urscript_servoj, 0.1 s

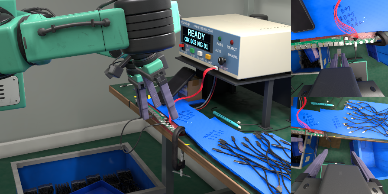R joints 101 34 -101 101 -102 75 -111, 468 -48 116, 36 1 -93, 1 -100 0, 79. L joints 68 47 -84 102 67 -79 55, 513 173 14, 14 -1 -99, -4 -100 0, 11. Torso joints 685. Camera -1 -948 497, 40 86 -33, 91 -42 -1
servoj([1.7655, 0.5972, -1.7698, 1.7637, -1.7790, 1.3028, -1.9367]) # right
rq_move(4) # right
servoj([1.1919, 0.8149, -1.4598, 1.7842, 1.1654, -1.3777, 0.9530]) # left
rq_move(219) # left
set_torso([0.685])

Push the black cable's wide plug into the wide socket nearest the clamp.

servoj([1.7790, 0.6665, -1.7674, 1.8049, -1.7603, 1.3152, -1.9730]) # right
servoj([1.1918, 0.7957, -1.4604, 1.7696, 1.1620, -1.3774, 0.9572]) # left
rq_move(255) # left
